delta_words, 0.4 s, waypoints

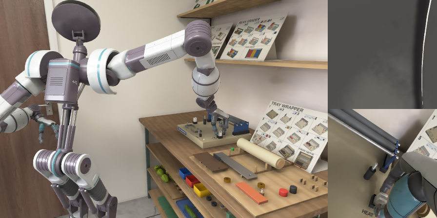R 337 491 1377, 1 100 1, 96 -1 29, 14, tips 21 34 153, 23 81 155, 9 55 82. L -773 553 1471, 17 89 -43, -98 19 2, 93, tips 21 -1 153, 30 -115 154, 6 -115 154. Base. Camera 1397, -1 24 97, 100 2 0

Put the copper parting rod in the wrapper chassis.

R up 11 close 2t500501500i500500500m500499509 L open 1t500500500i500500500m500500500 B500500500
